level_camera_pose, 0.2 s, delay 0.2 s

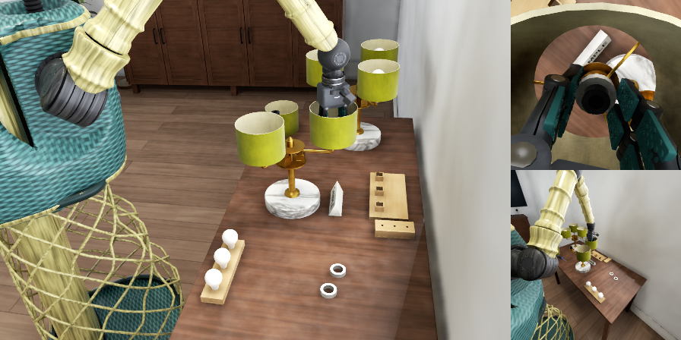R 178 667 1241, 0 100 0, -97 0 -23, 39. Base. Camera 937, -4 53 84, 100 7 0
R544667560500600500403500477039 B500500500

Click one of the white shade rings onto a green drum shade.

R545666560500600500403500477050
